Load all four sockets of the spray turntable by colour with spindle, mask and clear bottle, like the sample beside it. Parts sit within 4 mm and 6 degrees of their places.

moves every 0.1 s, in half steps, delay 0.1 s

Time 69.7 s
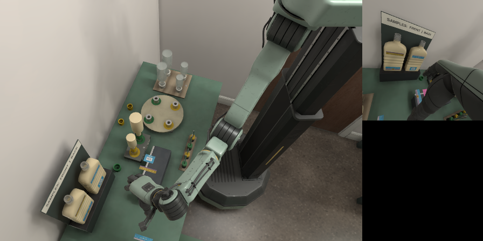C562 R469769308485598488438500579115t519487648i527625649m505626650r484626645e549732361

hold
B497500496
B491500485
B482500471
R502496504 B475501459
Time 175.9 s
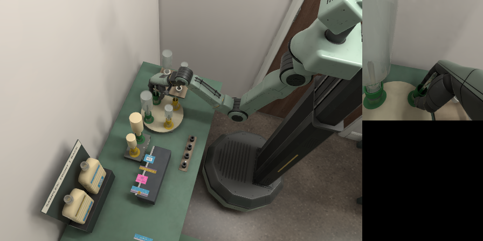C562 R478816457486598487426499567024t519526649i519585650m509553577r486552568e583804429

Rm499500507r500499506
R506494504t500498500i500502500m499500506r500498505
R514482514t500495500i500505500m500500505r500498505
R522472524501502502500t500491500i500508500
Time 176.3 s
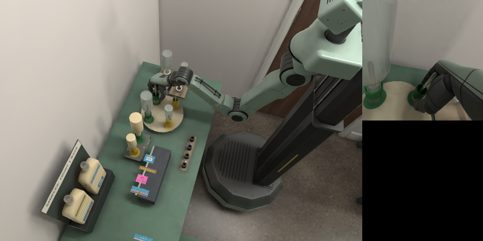C562 R478816457486598487426499567031t519522649i519591650m508552587r487550577e584804429

R526468531500506504500t500489500i500510500
R530470534499514509500t500489500i500510500
R531474531499522513500t500493500
R531478527497528516500
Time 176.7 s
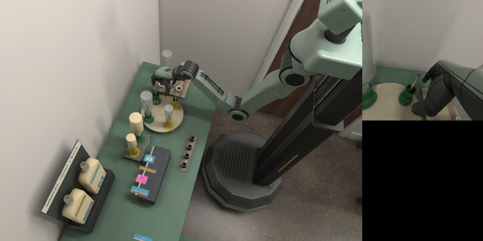C562 R484809464482597487430496571047t519511649i519602650m508553589r487548579e586804430

R528480524498530518500
R529484521498530518500
R528486517497532516500
R525488516497532516500
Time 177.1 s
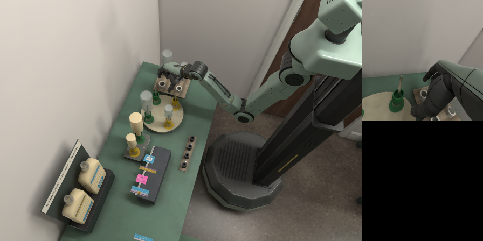C562 R490804469466594491448489585053t519507649i519605650m508553589r487548579e594807428

R526488518498530518500
R524488519499530520500
R520490520498530518500
R518490521498530518500
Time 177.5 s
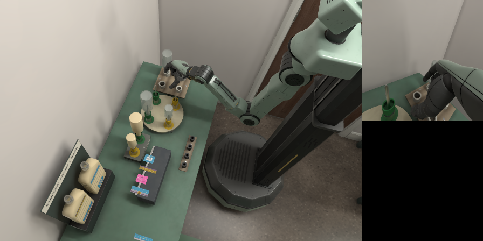C562 R495801474452588499472485595053t519507649i519605650m508553589r487548579e601808425

R517490522498532518500
R515490524498530518500
R513492525498530518500
R512492526497530520500
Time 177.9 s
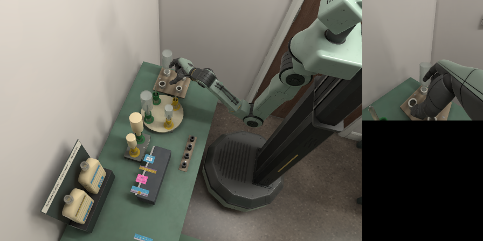C562 R498798479441580510497485599053t519507649i519605650m508553589r487548579e604809424

R510490528497530520500
R511490530498530518500
R511490530498530518500
R510490533499530520500
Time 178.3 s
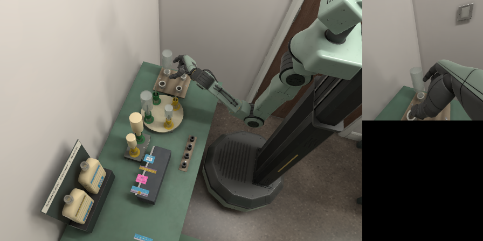C562 R501796486434571523522489597053t519507649i519605650m508553589r487548579e604809424

R509488535499530520500
R508488533497526516500
R505490532497522514500
R504492528498518511500
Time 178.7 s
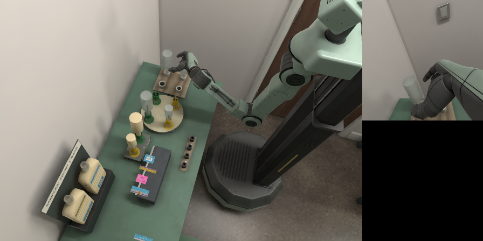C562 R503793494431562537544495590053t519507649i519605650m508553589r487548579e601808425

R502496523500512506500
R499496515500506504500
hold
hold
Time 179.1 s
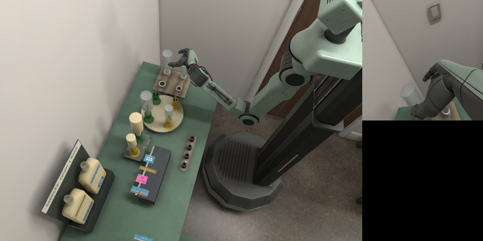C562 R503791500430557543553500585053t519507649i519605650m508553589r487548579e598808426

hold
R485508510t500504500i500497500
R469518520t500505500i500495500
R462522525t500505500
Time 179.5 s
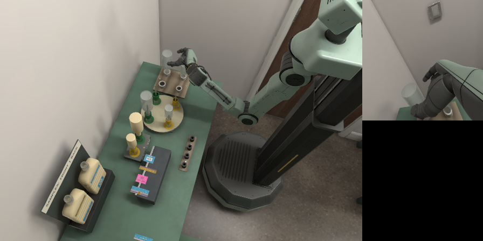C562 R501792501430557543553500585050t519509649i519603650m508553589r487548579e597808426

R462518523t500504500i500495500
R470514517t500504500i500495500
R481510511t500504500i500495500
R491506505t500504500i500495500
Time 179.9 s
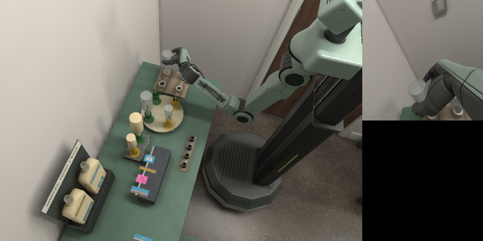C562 R493796506430557543553500585042t519514649i519597650m508553589r487548579e592806429

Rt500504500i500495500
Rt500504500i500495500
Rt500504500i500495500
Rt500504500i500494500
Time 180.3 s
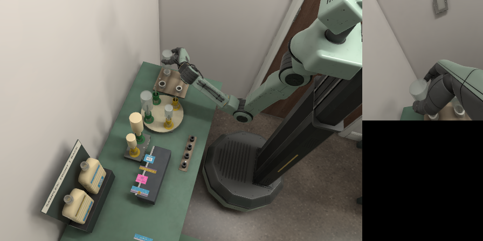C562 R492797506430557543553500585034t519519649i519591650m508553589r487548579e591806429

R501498502500498500500i501496500
Rt501511498i501489498m500500497r500500498
R500500500t502519497i503482496m500500496r500500496
Rt502521497i503480496
Rt502522496i503479496m500500496r500500496
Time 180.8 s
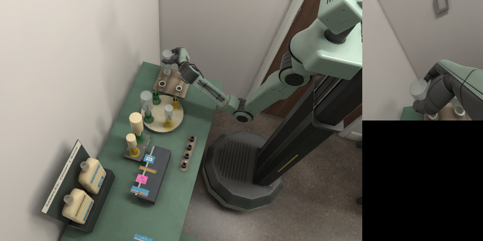C562 R492797506430557543552500585032t519520649i520589650m508553587r487548577e591806429

R500496500m500500496r500500497
R500482500m500500496r500500497
R500464500m500500496r500501497
R500448494500498500500
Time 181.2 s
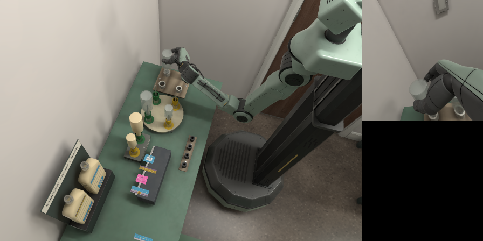C562 R492796506430557543552500585031t519520649i520589650m508553582r487548573e591806429

R497434486500496500500m500500496r500501497
R493428469500494500500
R488426451500490500500m500501497r500501497
R486428439500486500500
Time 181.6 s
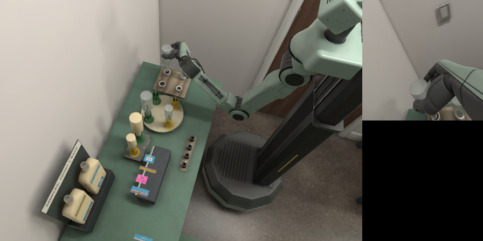C562 R492782503429557541549500587031t519521649i520589650m508553577r486550570e585804430

R485428435500484500500
R485428435500482500500r500501499
R483430436500482500500
R481440430500482500500
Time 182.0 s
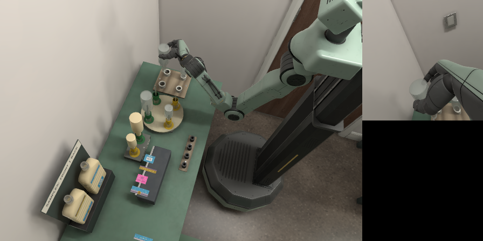C562 R488766488425558532539500592032t519521649i520589650m508554576r486551568e577801429

R477452421500482500500
R476462417500484500500
R475470422500488500500
R479480431500490500500
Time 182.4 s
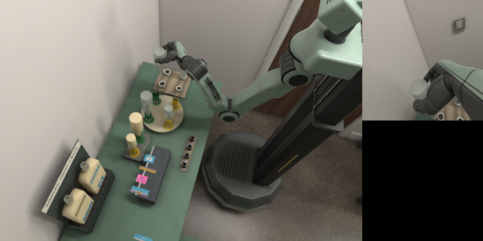C562 R483755471421558522527500596032t519521649i520589650m508554576r486551567e569798424

R483486442500492500500
R489494459500494500500
R492498473
R495498487
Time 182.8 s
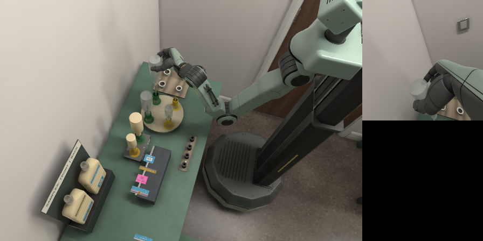C562 R479752458420558518522499598032t519521649i520589650m508554576r486551567e565796419

hold
R500500500
hold
hold
R500506500
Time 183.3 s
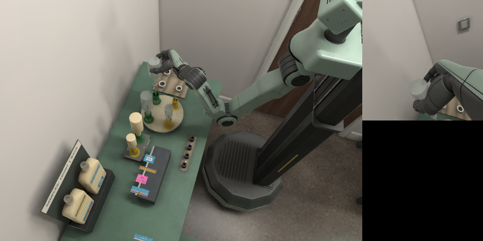C562 R479752456420558518521499598032t519521649i520589650m508554576r486551567e565796418

R501514502
R501526502
R502536499
R502548499
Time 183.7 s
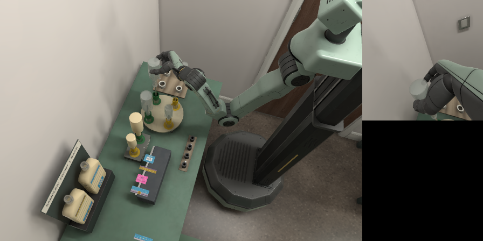C562 R479755456420558518521499598032t519521649i520589650m508554576r486551567e568797418

R502556499
R500556500
R500552500
R503540501
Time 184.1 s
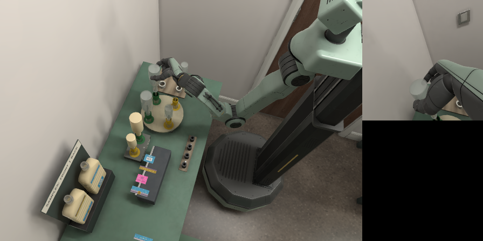C562 R479767456420558518521499598032t519521649i520589650m508554576r486551567e578802419

R503530501
R502524499
R500520500
R500516500
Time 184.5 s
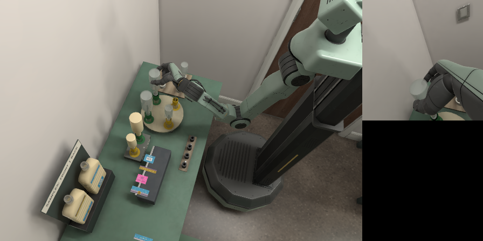C562 R479775456420558518521499598032t519521649i520589650m508554576r486551567e584804419

R502516499499500498500
R502514499
R500510500
hold
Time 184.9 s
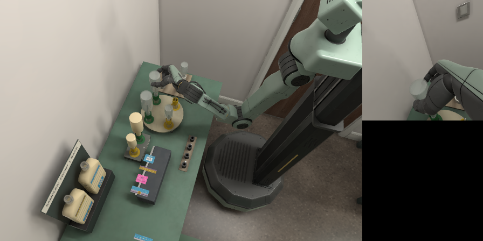C562 R479779456421558518521499598032t519521649i520589650m508554576r486551567e586805419

R500504500
hold
hold
Rt501516498i501484497
Rt500505499i500495499
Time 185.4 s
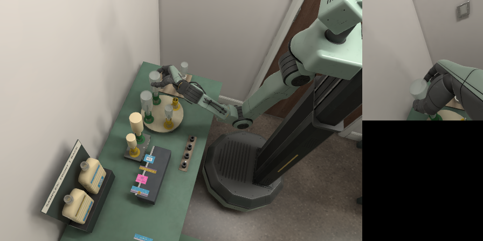C562 R479779456421558518521499598032t520521649i520589650m508554576r486551567e586805419

R498502501t500499500i500501500
hold
hold
Rt500499500i500501500
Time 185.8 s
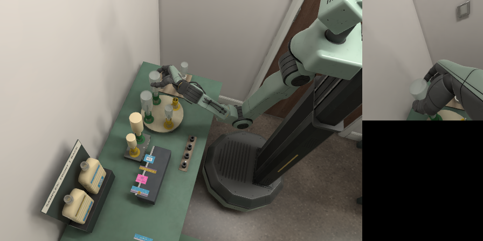C562 R479779457421558518521499598034t520519649i520591650m508554576r486551567e586805419

Rt499497500i500503500
Rt499493500i500508500m500499504r500499504
Rt499495500m500500507r500497507
Rt500498500m500500507r500498509
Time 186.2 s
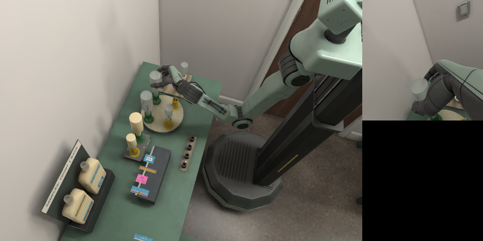C562 R479780457421558518521499598041t520514649i520596650m508553578r487551569e586805419

Ri500501500m500500507r500499507
Rt500501500m500499506r500500505
Rm500499505r500500503
hold
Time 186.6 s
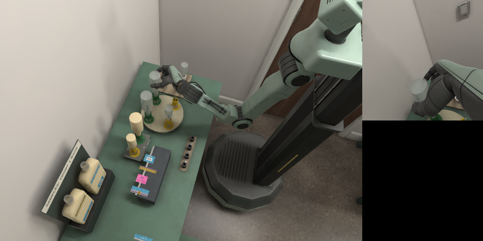C562 R479780457421558518521499598043t520514649i520598650m508553587r487549578e586805419

R504498499r500500501
R518492496m500500501
R531486493
R541482491
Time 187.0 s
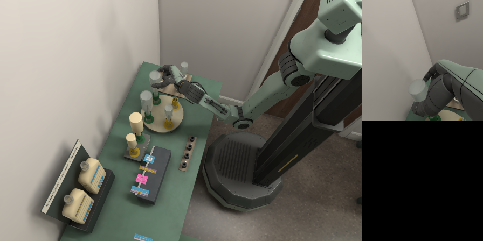C562 R481778456421558518521499598042t520514649i520598650m508552589r486549579e587805419

R544482492
R541496506500502500500
R538514522500506500500
R545530536500514500500
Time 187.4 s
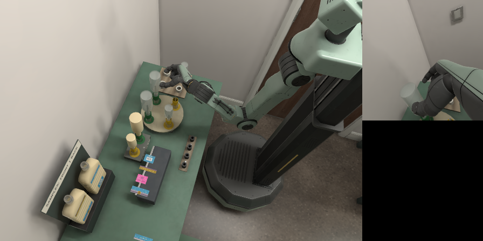C562 R491776456421558518522499597042t520514649i520598650m508552589r486549579e592807419

R554540548500522500500
R559546557500526500500
R560548559500530500500
R561550561500532500500
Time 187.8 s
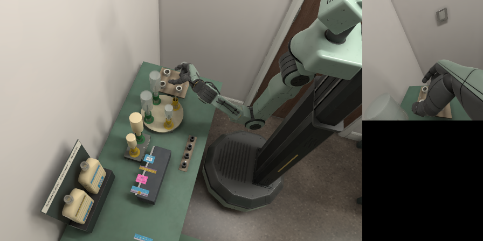C562 R503786468425558531538500592042t520514649i520598650m508552589r486549579e603809420

R560550559502532499500
R558550559502530499500
R554548559500528500500
R545542552500522500500
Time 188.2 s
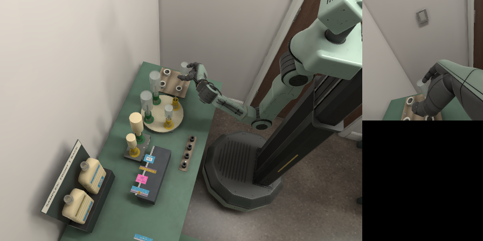C562 R517797482434557548558500581042t520514649i520598650m508552589r486549579e613809421

R536534540500516500500
R524526530500510500500
R515516522500506500500
R507508512
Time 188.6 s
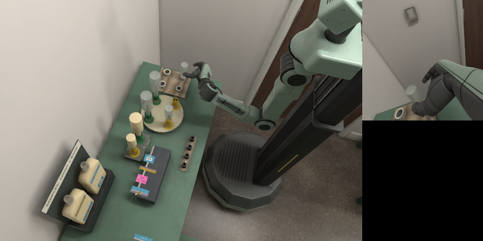C562 R524804491439557554566500575042t520514649i520598650m508552589r486549579e618809420

hold
hold
hold
R488508509t500504500i500497500
R476516522t500505500i500495500
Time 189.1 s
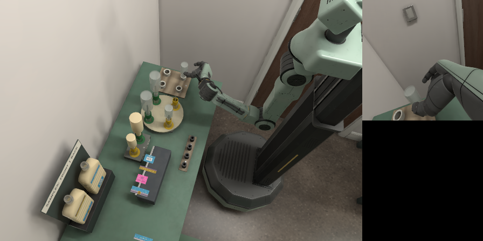C562 R525804492439557555567500574042t520514649i520598650m508552589r486549579e618809420

R469518526t500505500
R471520526t500504500i500495500
R478516521t500504500i500495500
R486510514t500504500i500495500
